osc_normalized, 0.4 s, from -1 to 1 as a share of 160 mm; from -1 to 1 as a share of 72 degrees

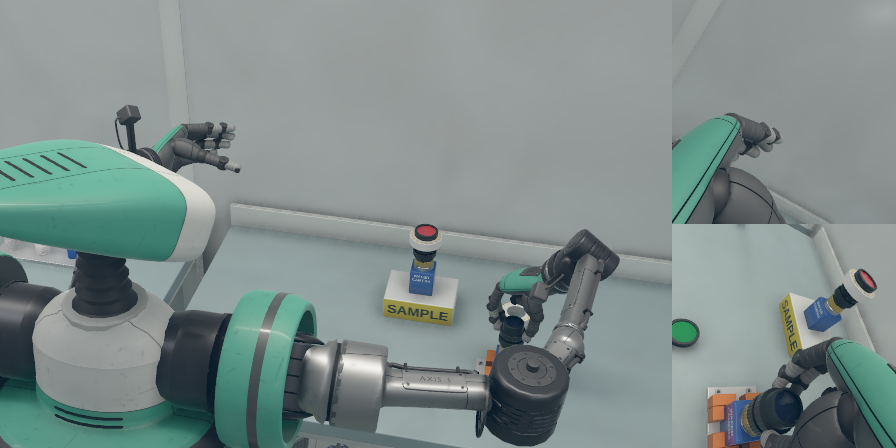R 452 -500 114, -1 -1 -100, 54 84 -2, 34, tips 14 22 124, 24 72 125, 6 71 124, -10 41 61, -21 40 55. L 483 -14 374, 37 -90 -20, -92 -38 -1, 96, tips 15 12 123, 21 -106 124, 4 -106 125, -13 -107 122, -28 -104 102. Base. Camera -754 -450 1126, 81 17 -57, 21 -98 1

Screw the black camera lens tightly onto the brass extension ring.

[-0.003, 0.006, 0.002, -0.002, -0.009, -0.551, 0.56, -0.004, -0.061, 0.012, 0.003, 0.032, 0.005, 0.001, 0.036, 0.007, 0.001, 0.003, -0.019, -0.005, 0.008, -0.014, 0.000, 0.000, 0.000, 0.000, 0.000, 0.000, -1.00, 0.000, 0.000, 0.000, 0.000, 0.000, 0.000, 0.000, 0.000, 0.000, 0.000, 0.000, 0.000, 0.000, 0.000, 0.000, 0.000, 0.000, 0.000]
